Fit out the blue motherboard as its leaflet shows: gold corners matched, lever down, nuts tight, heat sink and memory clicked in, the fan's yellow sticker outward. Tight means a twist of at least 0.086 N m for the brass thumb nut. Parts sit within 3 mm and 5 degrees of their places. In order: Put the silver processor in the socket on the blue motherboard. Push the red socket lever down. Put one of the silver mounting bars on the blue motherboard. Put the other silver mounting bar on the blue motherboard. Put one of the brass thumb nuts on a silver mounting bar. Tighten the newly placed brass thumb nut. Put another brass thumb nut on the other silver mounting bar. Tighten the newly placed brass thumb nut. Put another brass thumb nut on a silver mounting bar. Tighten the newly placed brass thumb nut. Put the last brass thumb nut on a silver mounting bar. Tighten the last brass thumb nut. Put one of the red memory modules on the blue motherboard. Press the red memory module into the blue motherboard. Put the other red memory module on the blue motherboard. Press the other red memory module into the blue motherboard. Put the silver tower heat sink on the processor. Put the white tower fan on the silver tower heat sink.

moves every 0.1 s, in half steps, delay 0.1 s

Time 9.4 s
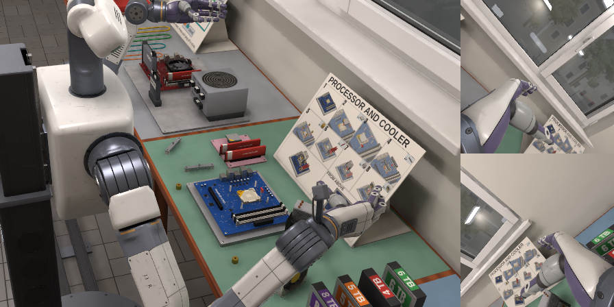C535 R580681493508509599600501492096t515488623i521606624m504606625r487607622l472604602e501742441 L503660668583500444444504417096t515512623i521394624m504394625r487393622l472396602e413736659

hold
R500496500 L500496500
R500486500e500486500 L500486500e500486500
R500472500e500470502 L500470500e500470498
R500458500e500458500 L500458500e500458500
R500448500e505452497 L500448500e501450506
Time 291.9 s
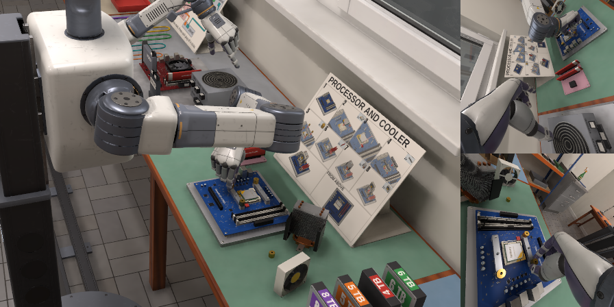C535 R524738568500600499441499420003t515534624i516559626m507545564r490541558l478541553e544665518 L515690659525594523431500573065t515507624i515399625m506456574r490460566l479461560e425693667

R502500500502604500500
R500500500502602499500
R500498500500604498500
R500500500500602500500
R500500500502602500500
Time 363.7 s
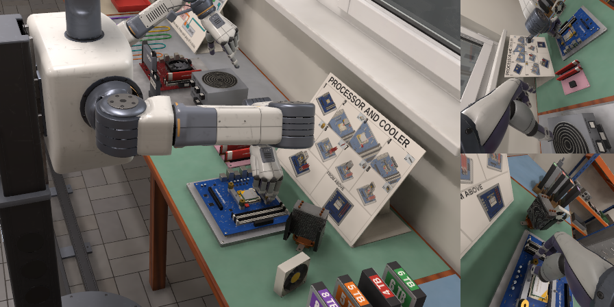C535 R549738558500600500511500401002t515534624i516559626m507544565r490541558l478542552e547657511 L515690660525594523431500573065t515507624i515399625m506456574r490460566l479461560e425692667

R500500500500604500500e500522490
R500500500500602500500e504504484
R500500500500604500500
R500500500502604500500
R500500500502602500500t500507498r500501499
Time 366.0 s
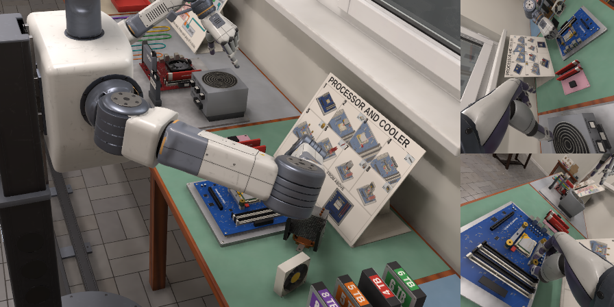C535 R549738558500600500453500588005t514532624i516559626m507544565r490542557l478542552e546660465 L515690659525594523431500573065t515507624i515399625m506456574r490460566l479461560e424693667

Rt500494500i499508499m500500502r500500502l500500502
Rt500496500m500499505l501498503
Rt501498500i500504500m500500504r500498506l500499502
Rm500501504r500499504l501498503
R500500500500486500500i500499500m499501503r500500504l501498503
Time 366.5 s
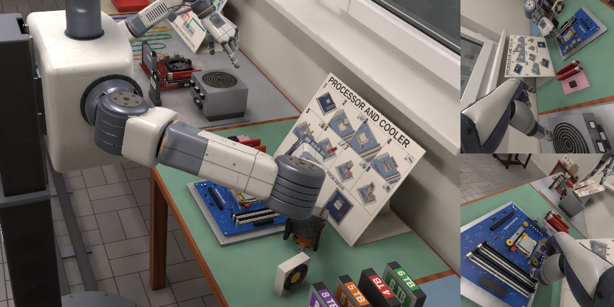C535 R549738558500600500453500588013t515527624i515567626m507544570r490541562l478540555e546660465 L515690659525594523431500573065t515507624i515399625m506456574r490460566l479461560e424693667

R500500500500462500500r500500502
R502500500500436500500m500500502r500500502l500500502
R502500500498410500500m500500502r500500502
R500500502500394500500r500500502l500500501
R500500502500388500500m500500502l500500502
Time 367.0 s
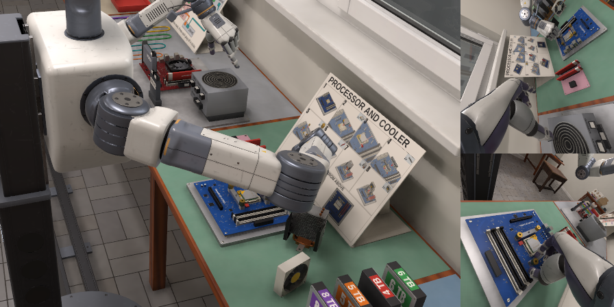C535 R549738558500600500410500544013t515527624i515566625m506544573r490541565l478539558e548664478 L515690659525594524431500573065t515507624i515399625m506456574r490460566l479461560e424693667

R500500500498388500500
R500500500498390500500
R500500500498390500500
R500500500498390500500
R500500500499390498500
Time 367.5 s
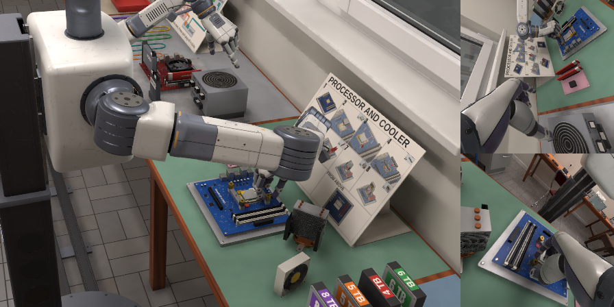C535 R549738558500600501415500448013t515527624i515566625m506544574r490541566l478539560e548664502 L515690659525594524431500573065t515507624i515399625m506456574r490460566l479461560e424693667

R502500500499390498500e493474556
R502500500499388498500
R502498500499388498500
R500500500498388500500
R500500500500390500500
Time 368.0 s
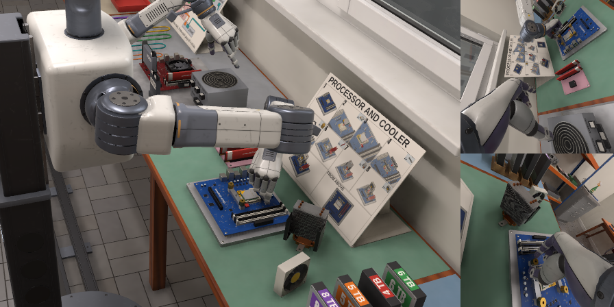C535 R549738558500600500498500400013t515527624i515566625m506544574r490541566l478539560e547657511 L515690659525594523431500573065t515507624i515399625m506456574r490460566l479461560e424692667

R500500500500390500500
R500500500500392500500
R500500500500392500500e504456482
R500500500500392498500
R498500500500392500500
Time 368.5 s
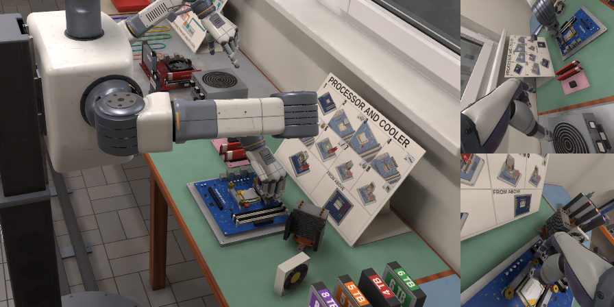C535 R549739558500600500583500444013t515527624i515566625m506544574r490541566l478539560e549646507 L515691659525594523431500573065t515507624i515399625m506456574r490460566l479461560e425693667

R498500500500390500500e508464438
R500500498500392500500e510482414
R500500498502390500500e507510384
R499502498502402500500e499540372
R500500498502420500500e492548387
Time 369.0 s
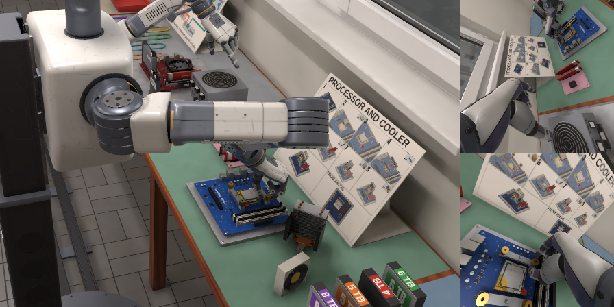C535 R548739558500600500592500538013t515527624i515566625m506544574r490541566l478539560e550645484 L515690659525594523432500573065t515507624i515399625m506456574r490460566l479461560e424693667

R504498501502440500500e490538413
R504498501502458500500e489524442
R502502500502472500500e491522461
hold
hold
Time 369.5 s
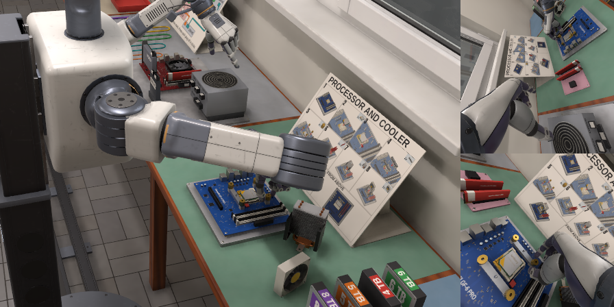C535 R549738558500600500573500568013t515527624i515566625m506544574r490541566l478539560e548651470 L515690659525594523431500573065t515507624i515399625m506456574r490460566l479461560e424692667

R500500498500500500500
hold
R500500500
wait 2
Rt500504500i500495500
hold
Rt500504500i501495500
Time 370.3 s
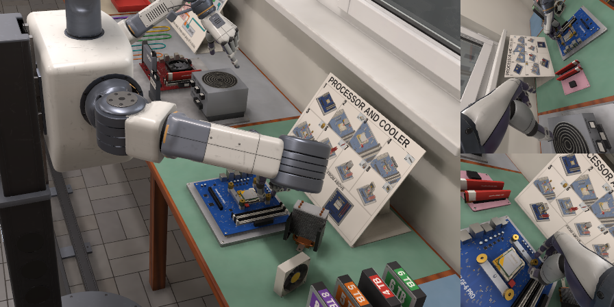C535 R549738558500600500573500568008t515530624i515562625m506544574r490541566l478539560e548651469 L515690659525594523431500573065t515507624i515399625m506456574r490460566l479461560e424692667

Rt500504500i501495500
Rt500504500i501495500
Rt500504500i499500500
Rt500502499i500496499m500500499l501500499
Rt500506498i501492497m500500497r500500497l501501498
R500500500500514500500l501500497
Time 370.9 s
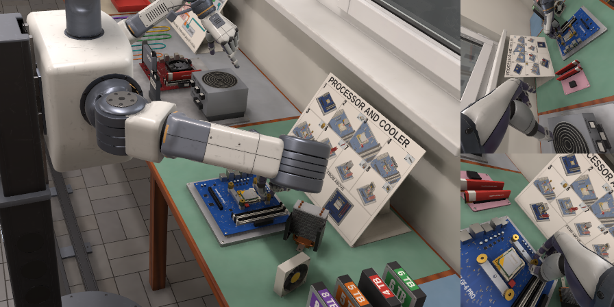C535 R549738558500600500573500568004t515533624i516559626m506544573r490541565l479539559e548651469 L515690659525594523431500573065t515507624i515399625m506456574r490460566l479461560e424692667

R500500500500536500500t500507498i501491497m500500497r500500497l501500497
R498500500500560500500i501492498m500500497r500500497l500500497
R500500500500584500500m500500497r500500497
R500500500500600500500m500500497r500500497l500500498e508538580
R500500500498606500500m500500497r500500497l501501498
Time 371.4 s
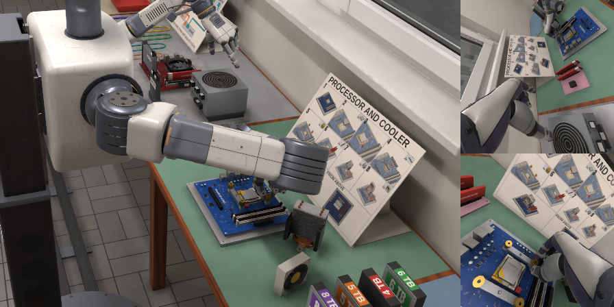C535 R549738558500600501597500525003t514534624i516558626m507544569r490541561l479539555e549658481 L515690659525594523431500573065t515507624i515399625m506456574r490460566l479461560e424692667

R498500500498604500500
R498502500498606500500t502507498i501493498m500500497r500501498l500501499e495528583
R498502500498604501500e497484590
R498500501498606501500e497456590
R498500501498604500500e494452579
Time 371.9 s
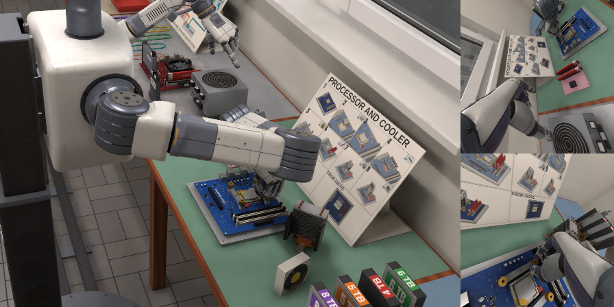C535 R549738558500600501577500436003t514534624i516558626m507545565r490541558l479540553e549660503 L515690659525594524431500573065t515507624i515399625m506456574r490460566l479461560e424692667

R498500500498604500500e491464564
R500500500500606500500
R500500502502604500500t502506499r500501499l500501499
R500500502501604502500
R500500500500602502500e499510494
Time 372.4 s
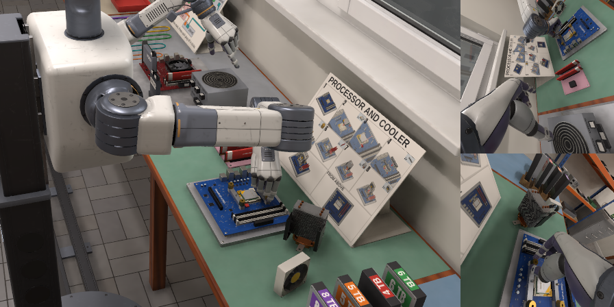C535 R549738558501600500492500400003t515534624i516559626m507544565r490542558l478541552e547660510 L515690659525594523431500573065t515507624i515399625m506456574r490460566l479461560e425693667

R500500500500602500500e503500486
R500500502500604500500
R500500502502604500500
R500500500502604500500
R500500500500604500500i501493498
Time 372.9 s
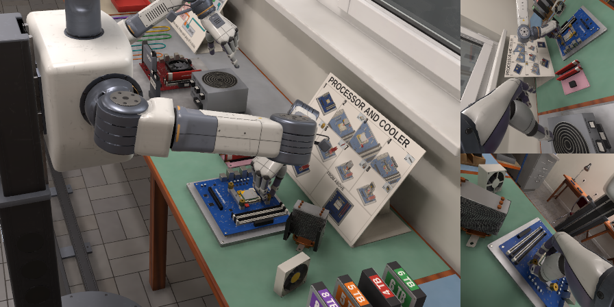C535 R549738558500600500414500448003t516534624i516559626m507544565r490542557l478541552e548662501 L515690659525594523431500573065t515507624i515399625m506456574r490460566l479461560e424692667

R500500500500604500500t501505499i501494498r500500501l501500501
R500500500500602500500t501504499i501496499m500500501r500500502l501499502
R500500500502604500500m500500502
R500500498502606500500r500499502
R500500498500604500500i500495498m500499502l500500501
